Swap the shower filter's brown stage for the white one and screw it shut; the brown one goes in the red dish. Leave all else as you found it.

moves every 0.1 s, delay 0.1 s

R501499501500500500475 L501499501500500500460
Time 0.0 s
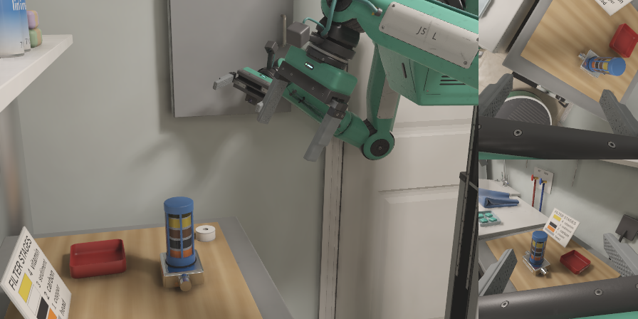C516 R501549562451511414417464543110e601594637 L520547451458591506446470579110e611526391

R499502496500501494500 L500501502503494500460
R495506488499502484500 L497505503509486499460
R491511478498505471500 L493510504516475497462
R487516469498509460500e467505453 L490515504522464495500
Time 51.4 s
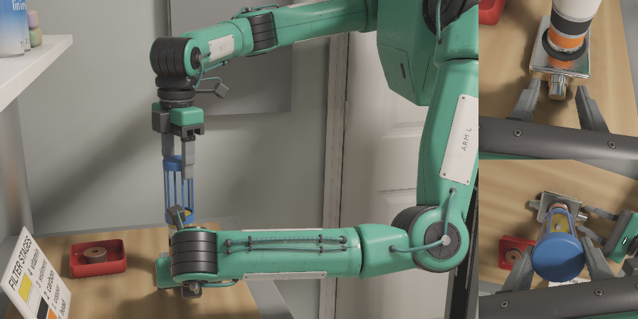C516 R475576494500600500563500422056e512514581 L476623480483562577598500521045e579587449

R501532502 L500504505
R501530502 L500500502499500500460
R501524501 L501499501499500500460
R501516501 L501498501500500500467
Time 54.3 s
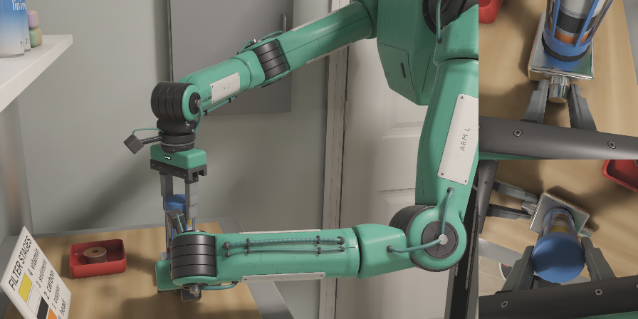C516 R475595494501600500433501574056e518532577 L476625482483562577598500521026e578587450

R502500502500557501500e505509496
R502500502500556501500
R502500502500554501500
R502500502500543500500
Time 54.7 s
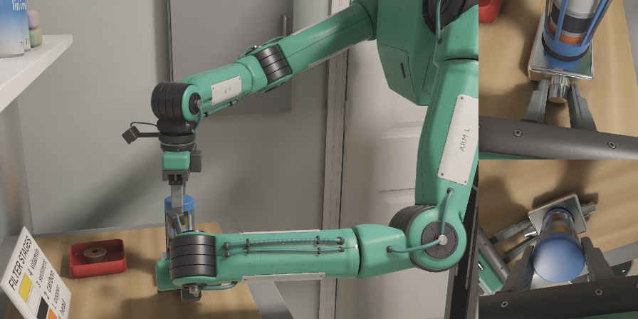C516 R475595494500600499507501600056e519535577 L476625482484562577598500521026e578587450

R502500502500529500513
R502500502501514500500
hold
hold
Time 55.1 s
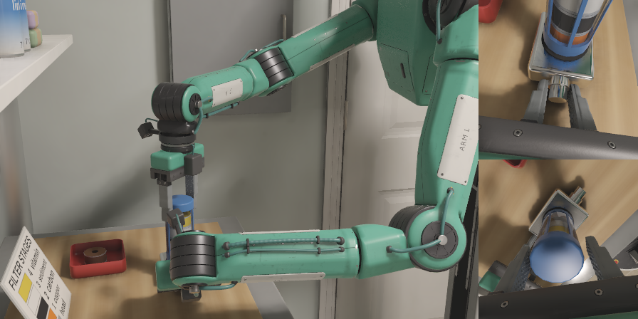C516 R475596494500600500550500587069e520536577 L476625482484562577598500521026e578587450

R501498501500496500500
R501499501500477500500
R501499501500456500500
R501498501500445500500
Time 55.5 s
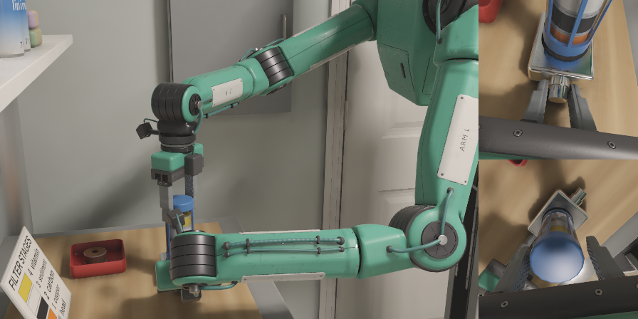C516 R475596494500600501538499592069e520536576 L476625482484562577598500521026e578587450

R501498501500443500500
R501498501500442500500e499495498
R502499502501443500500
R502499502501442500500
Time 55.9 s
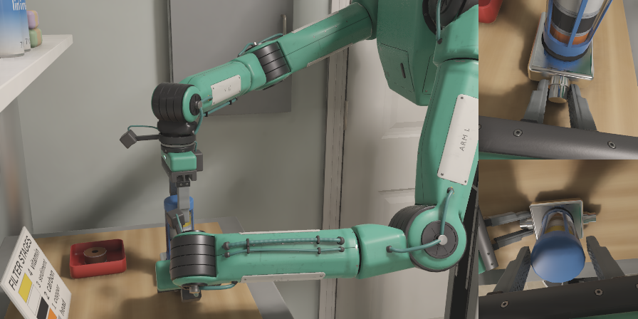C516 R475596494500600500459500591069e518533577 L476625482484562577598500521026e578587450

R501499501500442500500
R501498501500442500500
R501499501501442500500
R501498502501443500500
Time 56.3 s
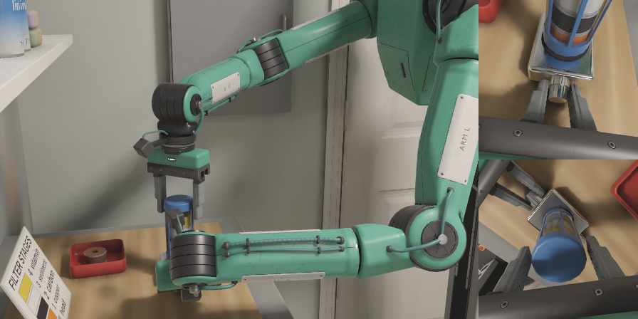C516 R475596494500600500405500530069e517530578 L476625482484562577598500521026e578587450

R501498501501443500500
R501499502500443500500e499498498
R502499501500442499500
R502499502501442499500
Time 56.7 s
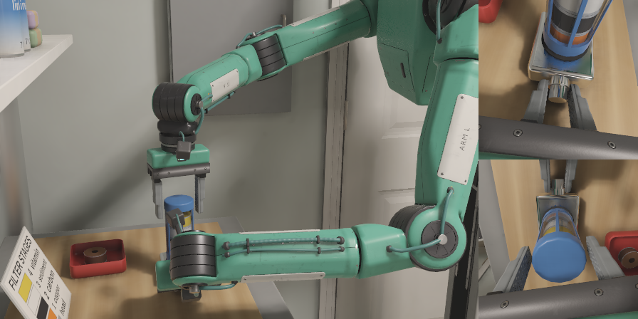C516 R475596494499600500413500451069e516528578 L476625482484562577598500521026e578587450

R501498501501446500500
R501498501500465500500
R502499501500487500500
hold
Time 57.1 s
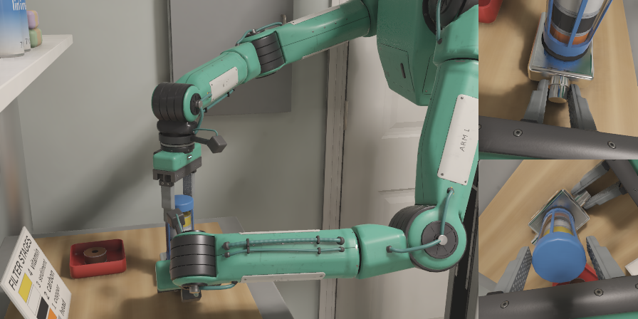C516 R475596494500600500467500406069e516526578 L476625482484562577598500521026e578587450

R502499501500500500460
R501499501500500500460
R501499501500500500460
R501499502500501500490
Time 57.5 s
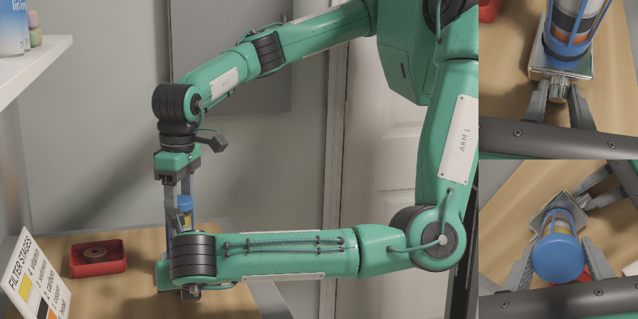C516 R475596494500600500469500405057e516526577 L476625482484562577598500521026e578587450

R501499502500501500490
R501499502500500500490
hold
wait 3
R501499502500508501500
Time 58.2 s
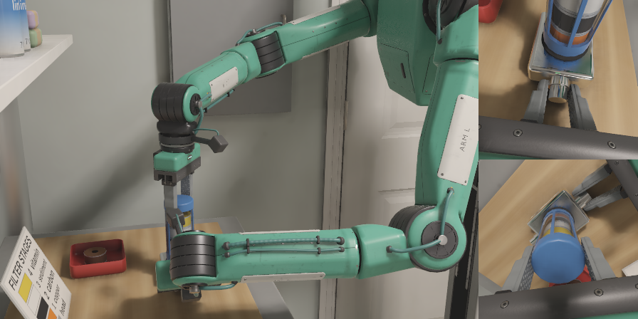C516 R475596494500600500468500405056e516526577 L476625482484562577598500521026e578587450

R501500502499519501500
R501500502499535500500
R501500502499549500500e504508498
R502500502499556501500
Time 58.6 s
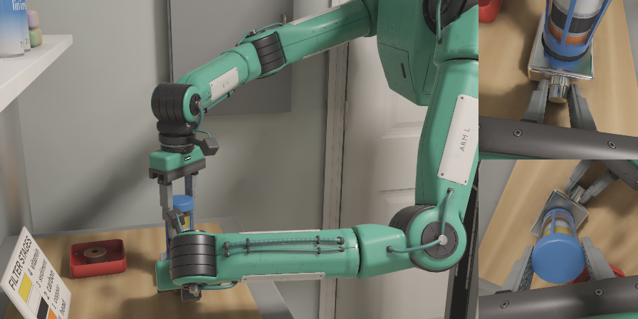C516 R475596494500600500437501422056e516526577 L476625482484562577598500521026e578587450

R502500502499559501500
R501500502499558501500
R501500502499558501500
R502500502499559501500
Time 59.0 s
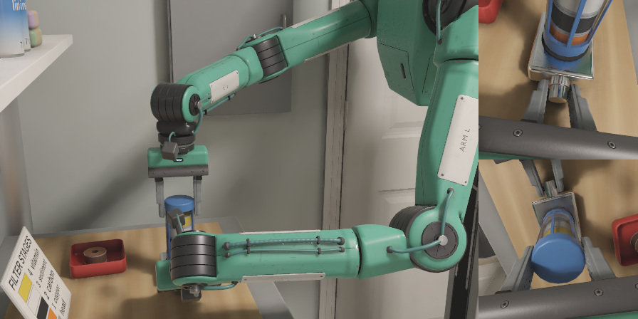C516 R475596494501600500400501494056e517529577 L476625482483562577598500521026e578587450

R502500503499559501500
R502500503499558501500
R502500502500559501500e505508496
R502500502500559501500
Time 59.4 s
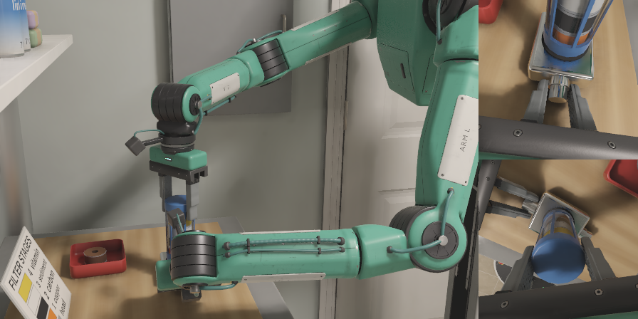C516 R475596494500600500429500570056e517531577 L476625482483562577598500521026e578587450

R502500502500558500500
R502500502500558500500
R503499502500558500500
R503499502500558501500e506509494
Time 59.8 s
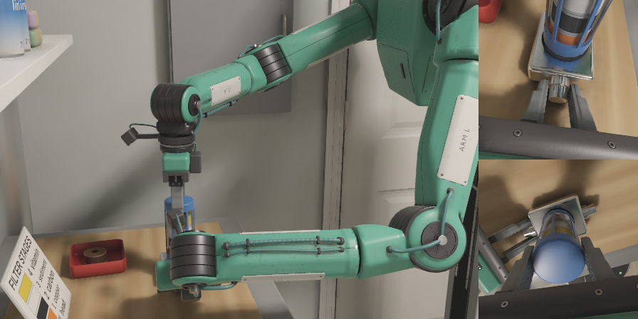C516 R474596494500600500504500600056e519534577 L476625482484562577598500521026e578587450

R503499502500559500500
R503499501500558500500
R503499501499556500500
R503499501499542500500
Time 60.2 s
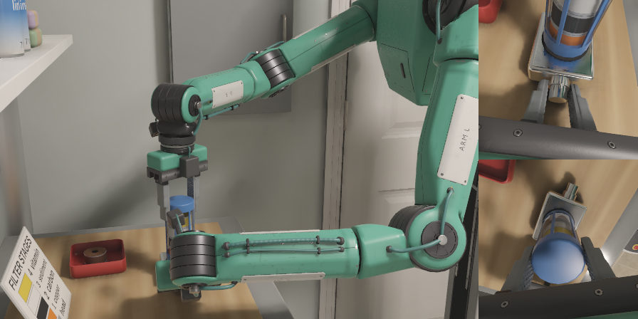C516 R474596494500600500577500563056e521537576 L476625482484562577598500521026e578587450

R502499501499527500512
R502499501500514500500
hold
hold
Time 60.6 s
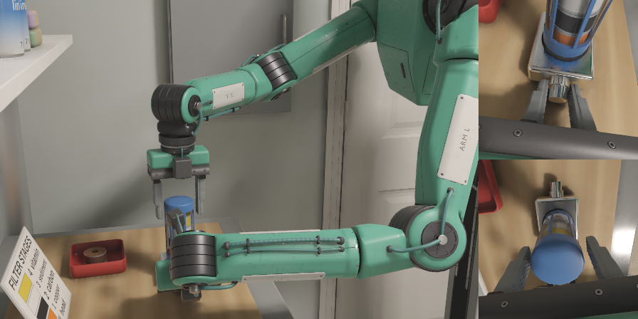C516 R475596495500600500594500533068e522539576 L476625482483562577598500521026e578587450

R502499501500496500500
R502499501500477500500
R501499501500456500500
R501498501500444500500
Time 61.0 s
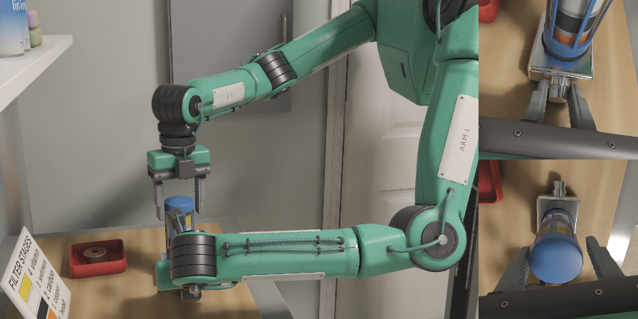C516 R475596494500600500585500552068e522539576 L476625482483562577598500521026e578587450

R501498501500442500500
R501498501500442500500e498495498
R501499501501442500500
R502499501501442500500
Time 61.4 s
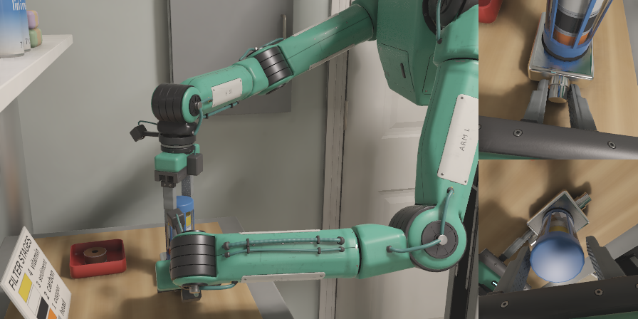C516 R475596494500600500518500598068e520536577 L476625482483562577598500521026e578587450

R502498501500442500500
R501499502500443500500
R501499501500443500500
R501498501501442500500
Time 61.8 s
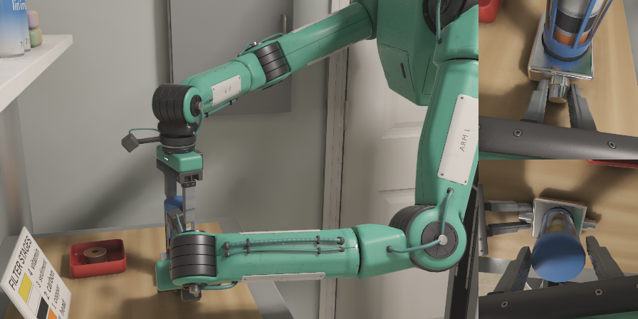C516 R475596494500600500439500579068e518533577 L476625482483562577598500521026e578587450

R501498501501443500500
R501499501501442500500
R501499502500442500500
R502498502500442500500e499499498
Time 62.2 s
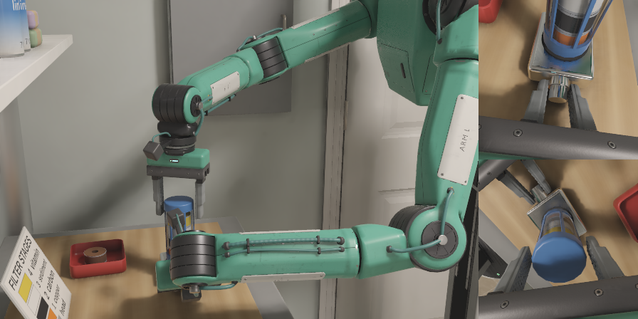C516 R475596494499600500400499508068e517529577 L476625482483562577598500521026e578587450

R501499502501443500500
R502499501501442500500
R501498501501442500500
R501498501501442499500
